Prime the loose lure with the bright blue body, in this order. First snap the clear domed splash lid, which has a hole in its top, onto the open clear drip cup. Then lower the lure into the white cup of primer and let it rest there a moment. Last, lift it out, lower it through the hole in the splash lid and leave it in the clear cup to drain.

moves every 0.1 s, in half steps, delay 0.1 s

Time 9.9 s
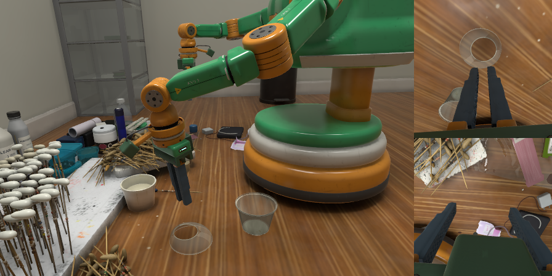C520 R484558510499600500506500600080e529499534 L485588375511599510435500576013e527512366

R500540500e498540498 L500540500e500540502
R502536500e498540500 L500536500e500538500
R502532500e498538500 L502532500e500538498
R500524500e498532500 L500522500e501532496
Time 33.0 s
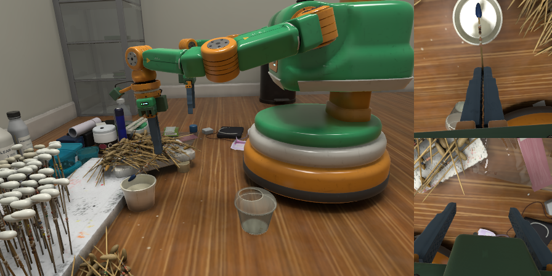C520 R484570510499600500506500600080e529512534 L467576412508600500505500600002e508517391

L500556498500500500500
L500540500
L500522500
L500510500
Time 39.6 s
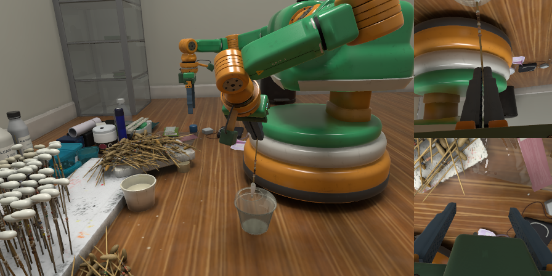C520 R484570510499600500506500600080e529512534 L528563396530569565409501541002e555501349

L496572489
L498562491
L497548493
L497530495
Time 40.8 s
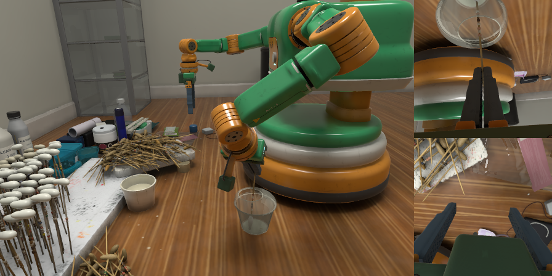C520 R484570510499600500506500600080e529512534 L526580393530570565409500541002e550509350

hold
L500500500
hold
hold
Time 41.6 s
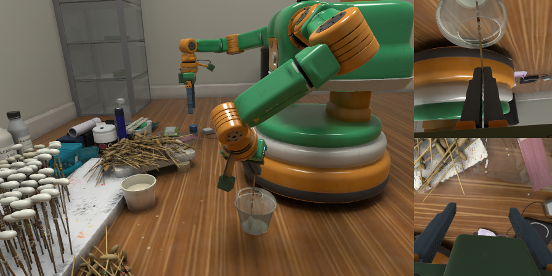C520 R484570510499600500506500600080e529512534 L526580393529570565409500541002e550509350

hold
hold
L500500500500500500528
hold
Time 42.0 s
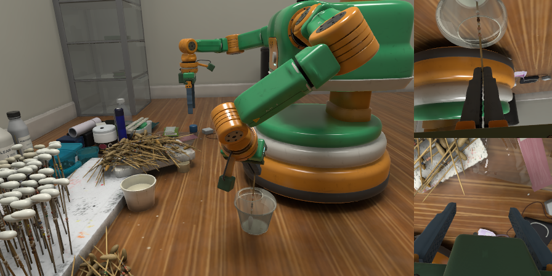C520 R484570510499600500506500600080e529512534 L526580393529570565409500541004e550509350

hold
hold
hold
hold
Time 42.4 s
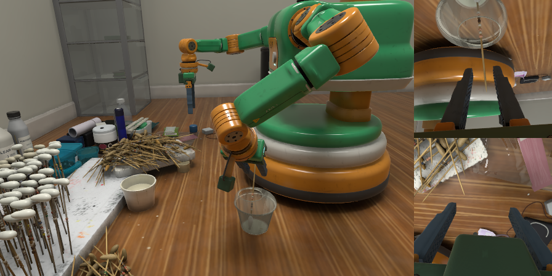C520 R484570510499600500506500600080e529512534 L526580393530570565409500541030e550509350

hold
hold
L498502498495500503500
L497504493491500504500
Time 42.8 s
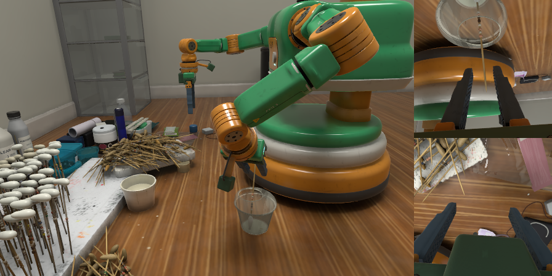C520 R484570510499600500506500600080e529512534 L526580393530570565409500541030e550509350

L495506487484500509500
L493508484477500511500
L492508482473500513500
L490508481471500512483
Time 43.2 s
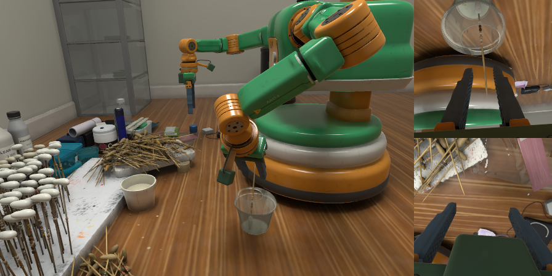C520 R484570510499600500506500600080e529512534 L525582390524581554409500541030e552505349

L490508481471500512500
L490508479472500515500
L490506481472500515500
L491506484475500513500
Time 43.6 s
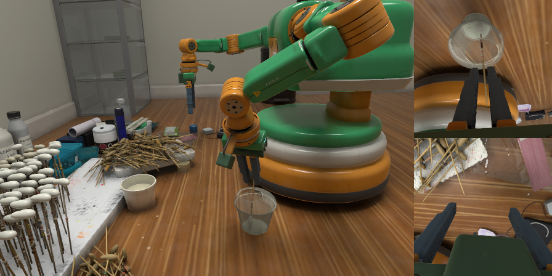C520 R484570510499600500506500600080e529512534 L523583386516592535409500541013e554502349

L492504488481500510500
L496502491489500506500
L499502496493500503500
hold
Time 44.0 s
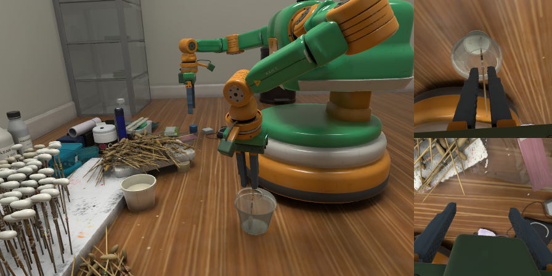C520 R484570510499600500506500600080e529512534 L522584383510597523409500541013e554502349

hold
hold
L502508502
L505516505
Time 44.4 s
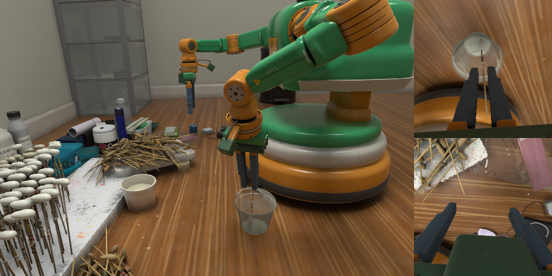C520 R484570510499600500506500600080e529512534 L522585384510597522409500541013e554502349

L507524508
L504530509
L503526507
L503518505500500500514
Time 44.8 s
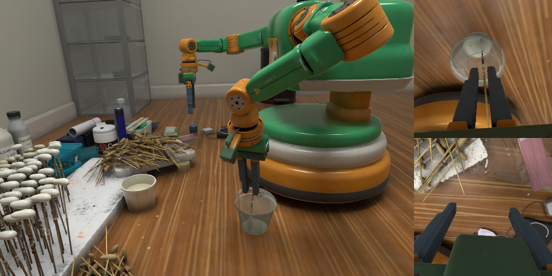C520 R484570510499600500506500600080e529512534 L523590385510597522409500541013e553505349

L502510502
hold
hold
hold
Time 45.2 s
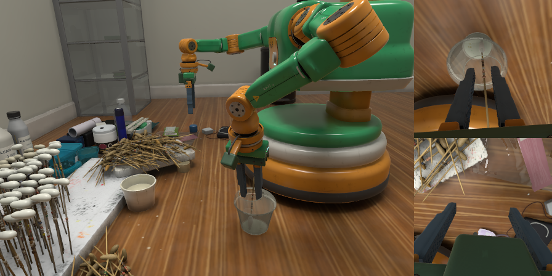C520 R484570510499600500506500600080e529512534 L523592385510597522409500541024e552506349

L500500500500506500500
L500500502500514500500
L500500502500522500500
L502500500500526500500
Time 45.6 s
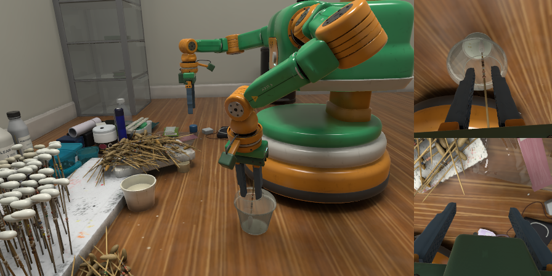C520 R484570510499600500506500600080e529512534 L523592386512597521412500547024e551507349

L502500502500528502500
L500500502500530502500
L502500500500530500500
L502500500500528500500
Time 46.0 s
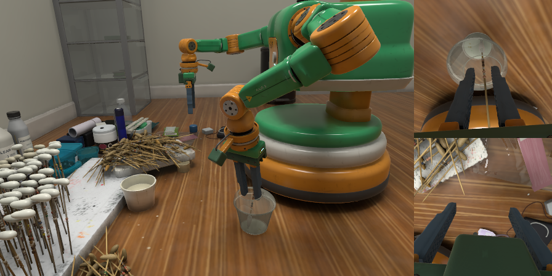C520 R484570510499600500506500600080e529512534 L523592386515597519423500563024e550509350

L502500502500528500500
L500500502500530500500
L500500502500528500500
L502500500500524500500
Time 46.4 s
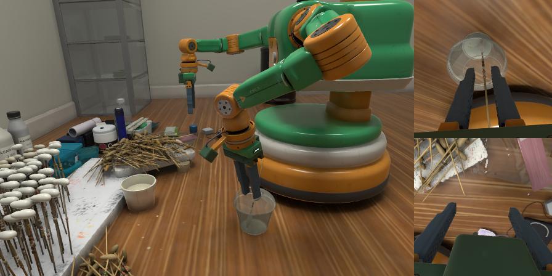C520 R484570510499600500506500600080e529512534 L523592386519597515439500579024e548511351

L502500500500514500500
L500500502500506500500
L500500500
hold
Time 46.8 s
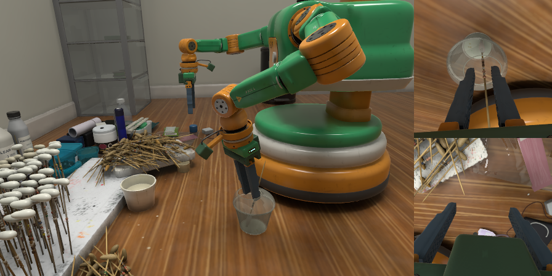C520 R484570510499600500506500600080e529512534 L523592387521597512449500586024e546512351

hold
L500500500500500500490
hold
hold
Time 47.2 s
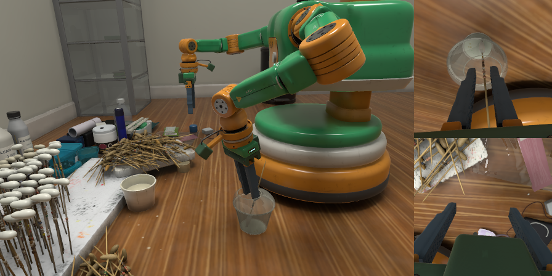C520 R484570510499600500506500600080e529512534 L523592386521597512449500586014e546512351

hold
hold
hold
hold
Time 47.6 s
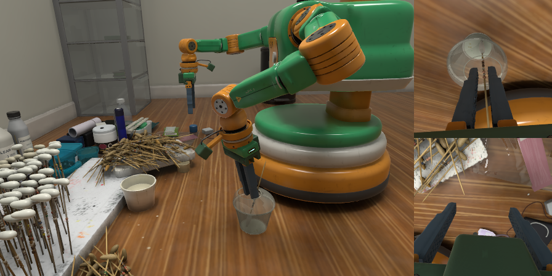C520 R484570510499600500506500600080e529512534 L523592386521597512449500586014e546512351

hold
L500492500
L497482497
L493470496
